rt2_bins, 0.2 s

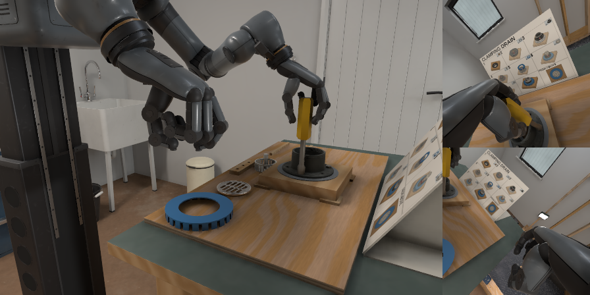R 481 -203 204, 1 0 -100, 99 16 1, 9, tips 17 29 107, 25 64 109, 6 44 75, -13 40 67. L 565 186 193, 1 -1 -100, -97 -26 0, 33, tips 17 -22 123, 26 -71 125, 6 -72 125, -13 -40 67. Base. Camera 690 -535 319, -41 87 -27, 91 42 0

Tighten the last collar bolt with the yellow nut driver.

0 128 128 128 128 128 128 231 128 128 128 128 128 128 128 128 128 128 128 128 129 128 129 126 127 196 166 128 128 128 128 128 128 128 128 128 128 128 128 128 128 128
